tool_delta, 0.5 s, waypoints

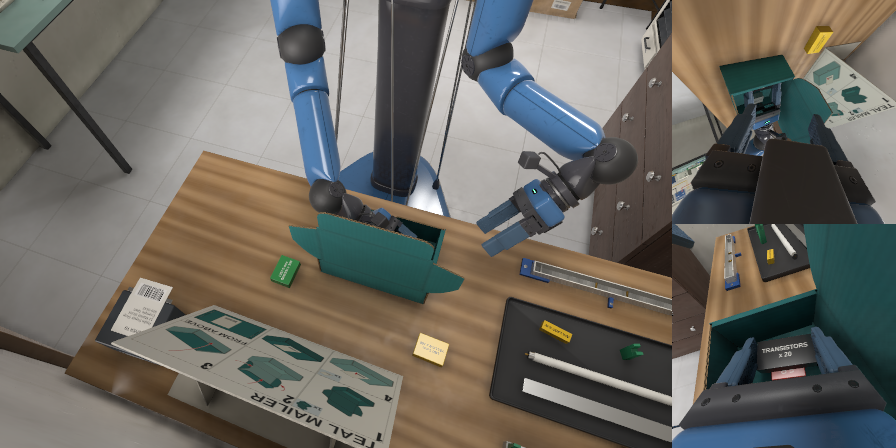R 111 835 365, 74 53 -42, -50 0 -87, 74. L 244 712 359, -75 60 -27, -15 -56 -81, 77. Base. Camera 1680, -5 88 48, 100 5 0

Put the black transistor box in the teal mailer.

R500500500500500500513 L500499500
